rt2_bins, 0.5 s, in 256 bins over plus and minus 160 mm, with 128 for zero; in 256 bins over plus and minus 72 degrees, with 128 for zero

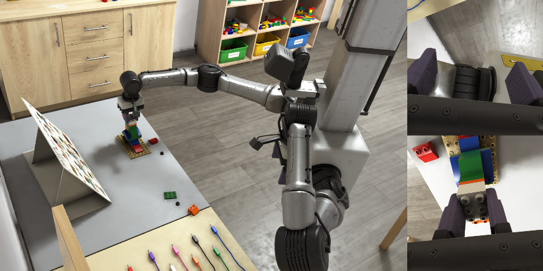R 684 -318 135, 0 0 -100, 86 51 0, 30. L 200 222 427, 1 1 -100, 1 -100 -1, 94. Base. Camera 526 1004 1182, -9 -76 -64, -99 2 11

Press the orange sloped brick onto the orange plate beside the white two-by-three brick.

0 128 129 129 128 128 128 142 128 128 128 128 128 128 0 128 128 128
